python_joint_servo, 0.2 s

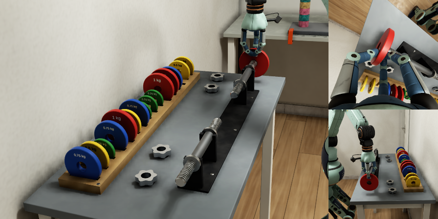R joints 50 30 91 9 54 -145, 335 -412 122, 0 0 -100, 0 100 0, 6, tips 0 -20 146, 4 4 145, -6 4 145. Torso joints 245. Base. Camera 50 1155 635, 35 -84 -42, -93 -36 -6
arm.servo_j([0.871, 0.522, 1.580, 0.152, 0.936, -2.526])
arm.gripper.move(0.006)
arm.move_thumb(0.000, -0.020, 0.146)
arm.move_index(0.004, 0.004, 0.145)
arm.move_middle(-0.006, 0.004, 0.145)
torso.move(0.245)
base.move(0.000, 0.000, 0.000)

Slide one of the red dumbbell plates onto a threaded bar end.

arm.servo_j([0.857, 0.495, 1.617, 0.149, 0.924, -2.511])
arm.gripper.move(0.029)
arm.move_thumb(0.000, 0.009, 0.129)
arm.move_index(-0.026, -0.015, 0.115)
arm.move_middle(0.025, -0.015, 0.116)
